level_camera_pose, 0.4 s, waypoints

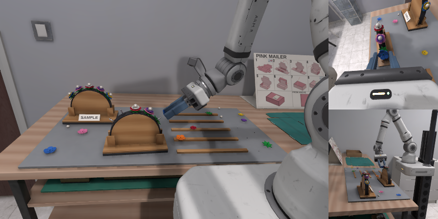R 25 238 508, -79 60 -13, -8 11 99, 32. Base. Camera 367, 2 41 91, 100 -5 0
R506559377421560487492511599032 B500500500

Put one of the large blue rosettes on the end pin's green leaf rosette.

R504561376421559487492511599032
